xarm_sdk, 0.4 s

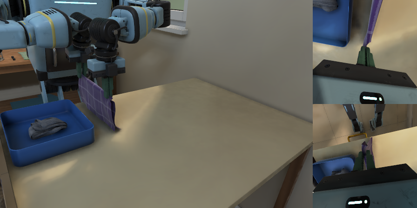R 251 -41 947, -24 1 -97, -2 100 1, 10. L 489 -38 944, 0 1 -100, -1 100 1, 2. Base. Camera 1143 -339 1246, -71 56 -42, 59 80 5
right.set_servo_cartesian([251.2, -41.5, 946.9, 179.3, -14.1, -178.7])
right.set_gripper_position(76)
left.set_servo_cartesian([488.5, -37.8, 944.2, 179.5, -0.3, -179.7])
left.set_gripper_position(15)
base.move(0.0, 0.0, 0.0)

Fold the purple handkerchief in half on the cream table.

right.set_servo_cartesian([242.8, -54.6, 953.4, 179.9, -14.5, -179.3])
right.set_gripper_position(40)
left.set_servo_cartesian([480.5, -50.9, 951.1, 180.0, -0.3, -179.7])
left.set_gripper_position(0)
base.move(0.0, 0.1, 0.0)
